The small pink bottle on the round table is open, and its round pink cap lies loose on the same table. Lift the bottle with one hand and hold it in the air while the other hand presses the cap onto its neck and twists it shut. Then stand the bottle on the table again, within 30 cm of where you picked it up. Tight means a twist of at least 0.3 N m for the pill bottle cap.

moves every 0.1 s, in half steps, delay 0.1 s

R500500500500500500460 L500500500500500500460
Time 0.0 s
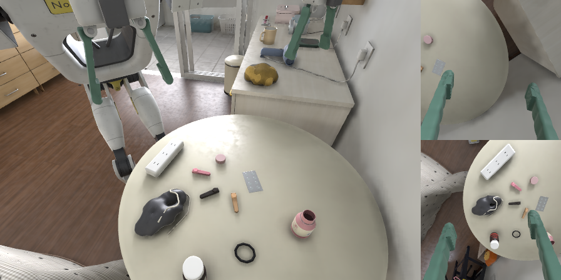C543 R464550346500600500587500550124e391451343 L572558409500600500587500550124e557464479

R505506504502506499460 L498506492497502499500
R512518510505514497460 L495514478493502499500e501500497
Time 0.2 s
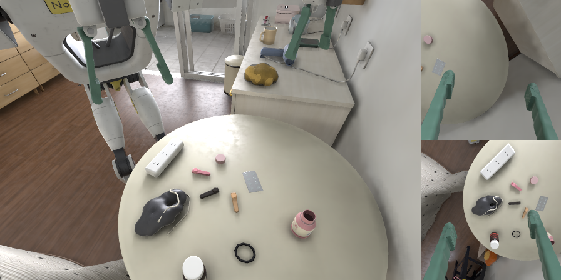C543 R464550346500600500587500549120e391451343 L572558409500600500587500549118e557464479

R522534516511526494460 L494528458487506498500
R533550524514538493460 L492542437481510494500
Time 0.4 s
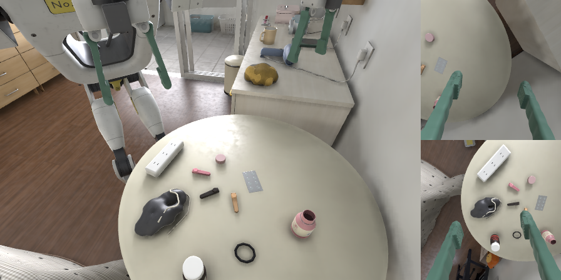C543 R466553347502600502590497543094e391452342 L571560405500600496588501548091e557464478

R541560531517546489472 L489552422476510492500
R544564533519550488500 L488554416473510492500
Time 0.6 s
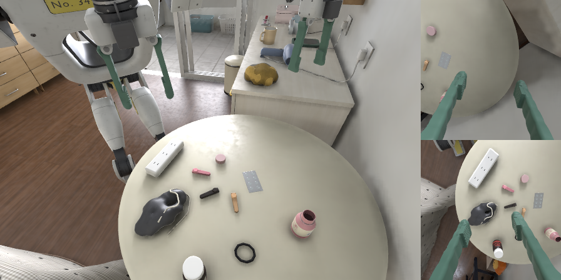C543 R470559350505600508596493527065e393458337 L570566398503599489590502544084e558466477

R545566535520552487500 L485556415471512493500
R547568534520554487500 L486556413471512493500
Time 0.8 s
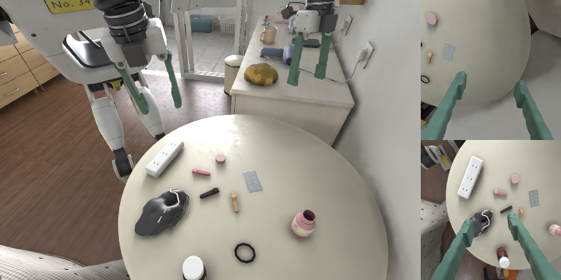C543 R475566354512598513599487507059e394465332 L569572389505598479591504541084e560470475

R546568532520554487500 L486556413471512493500
R546566532520554487500 L486556413471512493500
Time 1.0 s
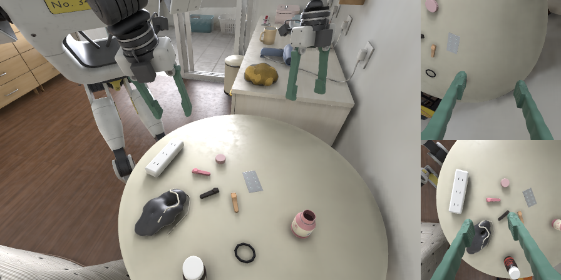C543 R480574358519597517597483486059e395474327 L567578379507595469593505536084e563474472

R547566534520554487500 L486556413469512493500
R547566534520554487500 L486554413469514493500
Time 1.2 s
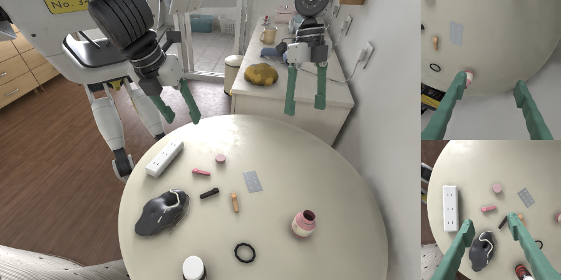C543 R485581361528594520591481464059e396484323 L565585369508591460595506531084e564478468

R547568534520554487500 L486554413471514493500
R546566532519554485500 L486556413470512491500
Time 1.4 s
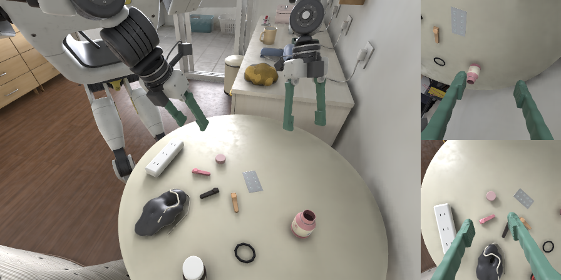C543 R491589365536591520581481445059e398493320 L564591360507586450596507525084e566483464

R545566530519552485500e516580496 L487556414470512491500
R545568530520552487500 L486556417471512493500
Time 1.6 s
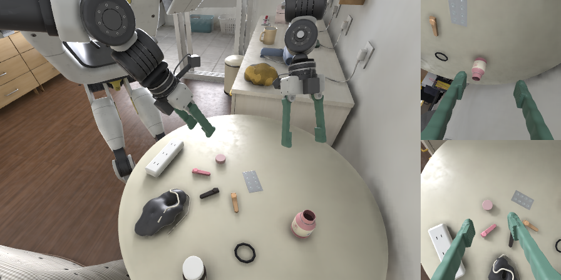C543 R496596369544588519567482428059e399503319 L562597350508580441598506521084e567489459

R543574530520552487500 L490560420471512493500
R538584525523550488500 L492564425471510493500
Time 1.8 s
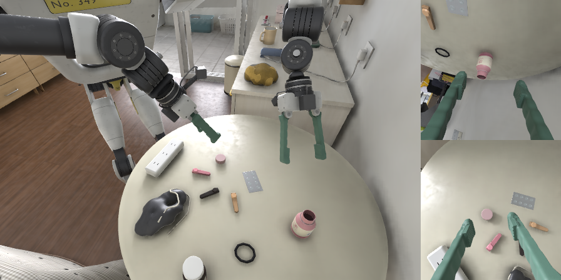C543 R501604372552584516550485415059e402511319 L561603341507574433599505516084e568496453

R529584516521542489500 L493560436475508491500
R517576507518530491500 L499556451480508492500
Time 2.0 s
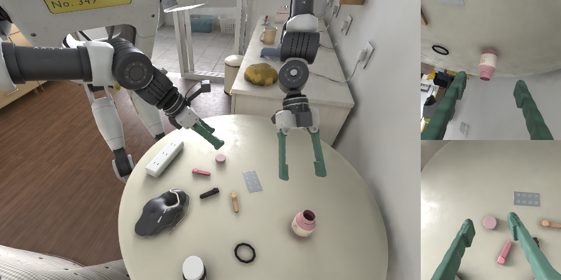C543 R505613375558581514534492406059e403523320 L560610333507567426599503512084e568504447

R509560504512520493500 L500544466484506495500
R504542500509512495500 L501530479488502495500
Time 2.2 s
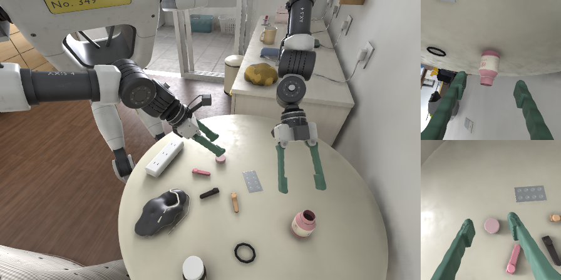C543 R506621375561578513524497403059e403533321 L560616328506562422600502509084e568511443

R503524501505506497500 L502518490494500497500
hold
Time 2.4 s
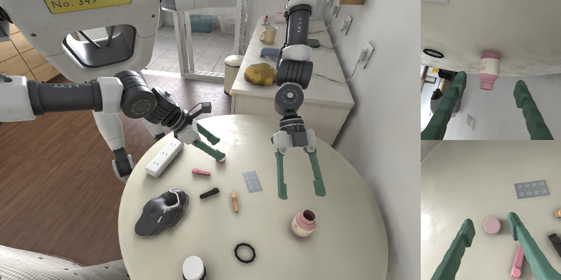C543 R507624376562577512520499402059e401539322 L560618327507560420600500509084e567516440

L499500498
hold
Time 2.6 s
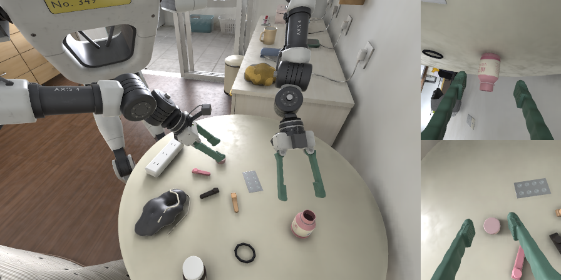C543 R507625376563577513519500402059e401540322 L560619326507559420600500509084e567517440

hold
R504502500 L502508490
R511508503 L501518477
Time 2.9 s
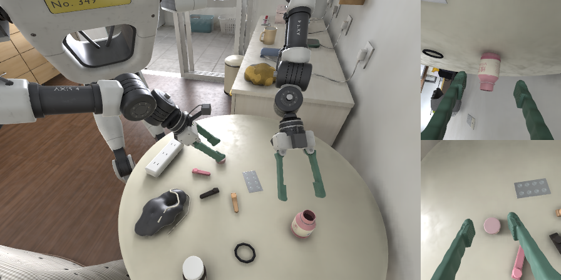C543 R507625376563577512519500402059e401540322 L560619326507559420600500509084e567517440

R514518506 L501530459
R519528506 L501540441
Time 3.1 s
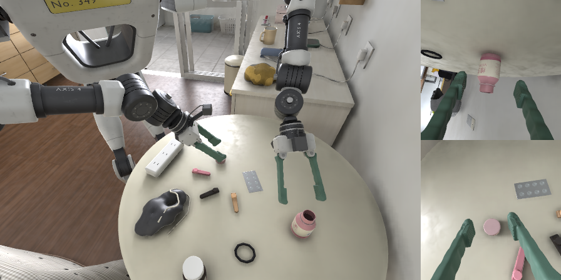C543 R508626376563577513520500402059e402540323 L560621324507559420600500509084e566519437

R515530503 L500540439
R505528502 L501534450
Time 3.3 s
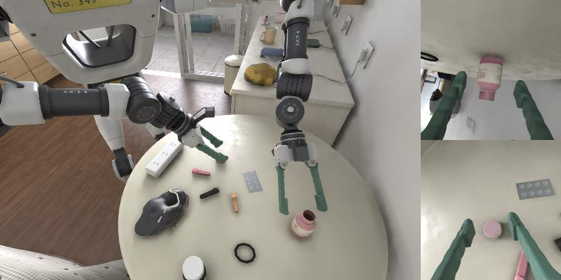C543 R510629377563577513520500402059e403542324 L560625318507559420600500508084e563523431

R500522500e502508504 L501526463
R500516500 L499518473e489532488
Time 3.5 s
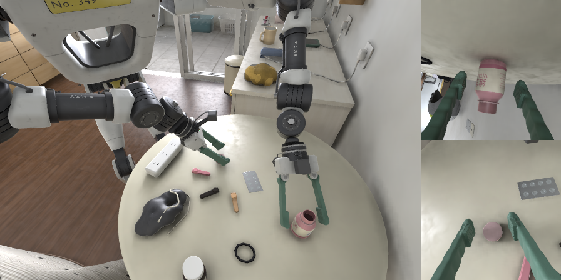C543 R511631377563577513520500402059e404544325 L560629313507559420600500508084e560527426

R500510500 L501510484e496524502
hold
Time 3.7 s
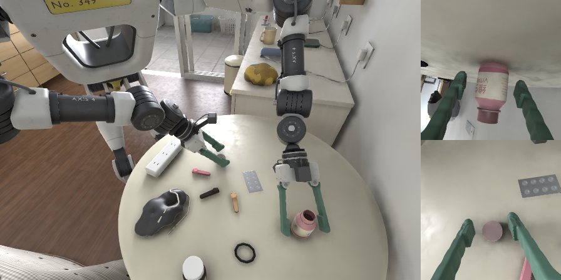C543 R511634377563577513520500402059e404545326 L560631308507559420600500508084e559531424

hold
hold
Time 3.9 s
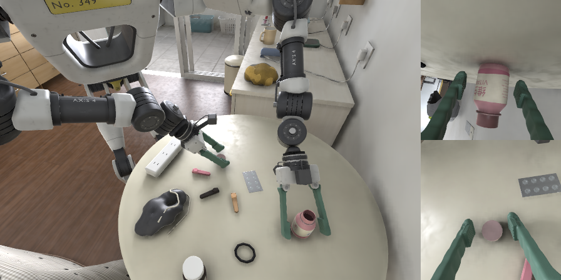C543 R511634377563577513520500402059e404545326 L560632308507559420600500509084e559532424

R500502500500500500460 L500500500500500500460
R500502500500500500460 L500500500500500500460
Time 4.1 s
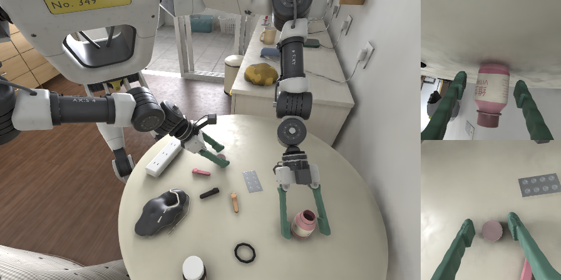C543 R511634377563577513520500402059e404545326 L560632308507559420600500509084e559532424

R500500500500500500460 L500500500500500500460
R500500500500500500460 L500500500500500500460
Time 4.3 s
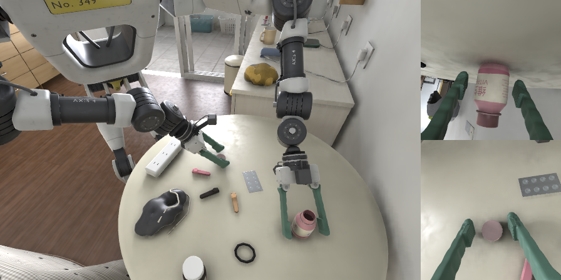C543 R511635377563577513520500402058e404545326 L560632308507559420600500509079e559532424

R500500500500500500460 L500500500500500500460
R500500500500500500490 L500500500500500500460
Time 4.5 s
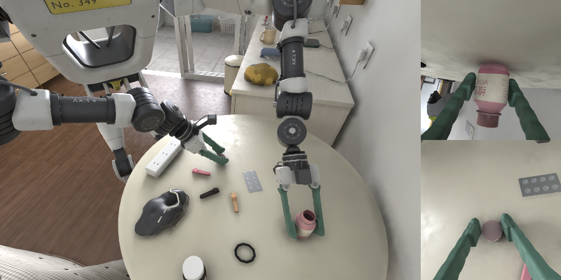C543 R511635377563577513520500402034e404545326 L560632308507559420600500509045e559532424

R500500500500500500490 L500500500500500500490
R500494500500500500490 L500500500500500500490
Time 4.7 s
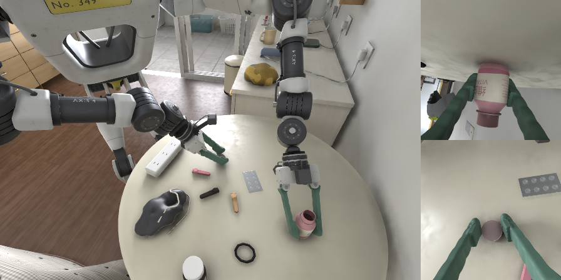C543 R511635377563577513520500402034e404545326 L560632308507559420600500509040e559532424

R499486503 L500500500500500500490
R496476505
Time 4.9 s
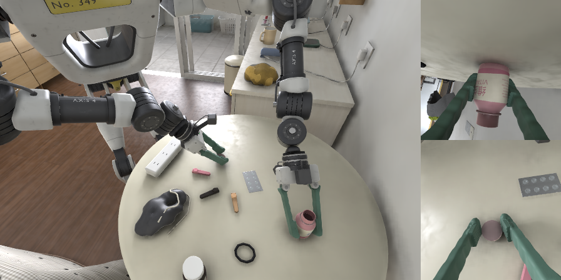C543 R511635377563577513520500402034e404545326 L560632308507559420600500509040e559532424

R492466506
R492456506
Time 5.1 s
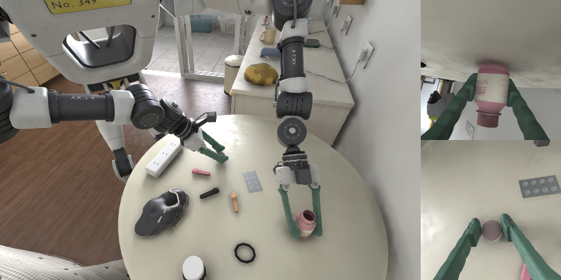C543 R510632377563577513520500402034e404544325 L560632308507559420600500509040e559532424

R489446510
R489440510
